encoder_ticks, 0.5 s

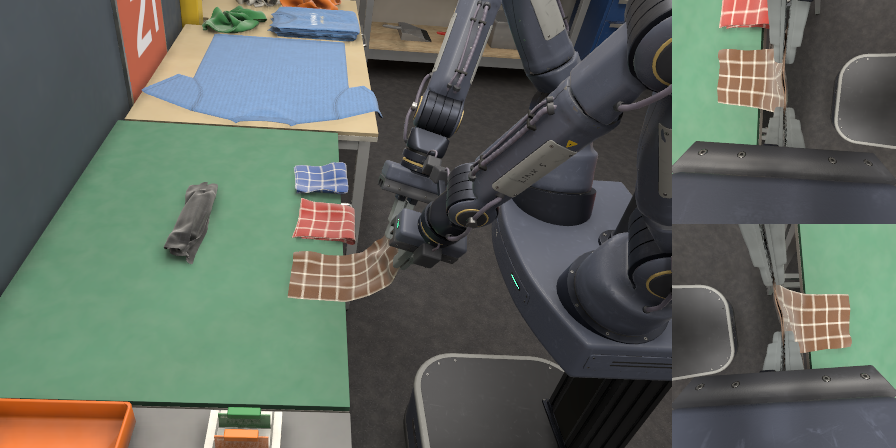R joints -11 34 9 128 -65 8 -13, 389 -28 844, 26 37 -89, 96 -1 27, 3. L joints -17 30 -3 131 7 4 -89, 383 55 848, 26 -38 -89, -96 1 -28, 2. Torso joints 474. Base. Camera 547 726 1443, -5 -79 -61, -100 1 7
1923,2432,2150,3506,1307,2137,1897,3,1855,2387,2012,3534,2124,2099,1041,2,474,0,0,2048

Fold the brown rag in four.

2166,2493,2435,3359,1515,2384,1638,0,1834,2398,1976,3372,2136,2325,1057,0,474,0,0,2048
